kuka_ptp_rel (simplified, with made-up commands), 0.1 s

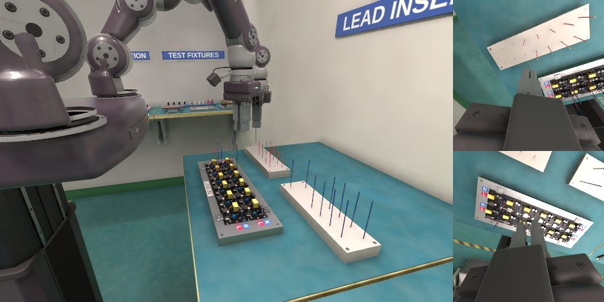R joints -36 28 22 91 0 39 3, 401 58 177, 1 0 -100, 54 -84 0, 12. L joints 2 35 21 85 -1 38 -33, 501 205 143, 0 1 -100, -52 -85 -1, 0. Torso joints 883. Base. Camera 228 -516 326, 20 92 -35, 97 -22 -2

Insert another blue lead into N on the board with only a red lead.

R: PTP_REL {A1 2.74, A2 0.18, A3 0.29, A4 0.08, A5 0.01, A6 -0.54, A7 -2.75}
L: PTP_REL {A1 -2.23, A2 -2.09, A3 0.32, A4 1.84, A5 0.01, A6 -0.05, A7 2.23}
